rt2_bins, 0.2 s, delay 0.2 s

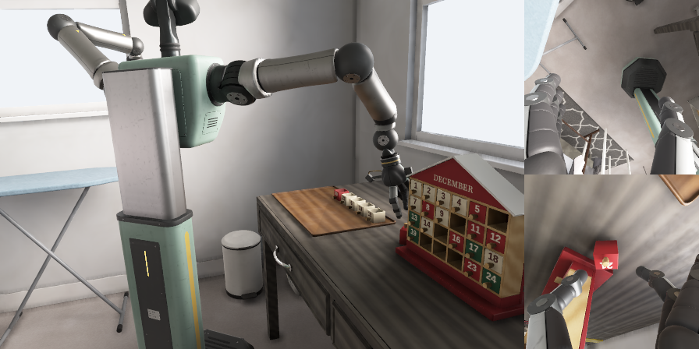R 244 -703 888, -6 -26 -96, 98 -20 -1, 66, tips 0 -43 145, 23 103 129, 0 41 146, -23 103 129. L 360 429 1197, 0 0 -100, 0 -100 0, 126, tips 0 76 145, 23 -74 147, 0 -74 147, -23 -74 147. Base. Camera -940 -756 1303, 88 41 -24, 40 -91 -5

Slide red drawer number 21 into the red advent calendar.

0 127 127 124 129 128 127 120 128 128 128 128 128 128 128 128 128 128 128 128 128 128 128 128 128 128 0 128 128 128 128 128 128 128 128 128 128 128 128 128 128 128
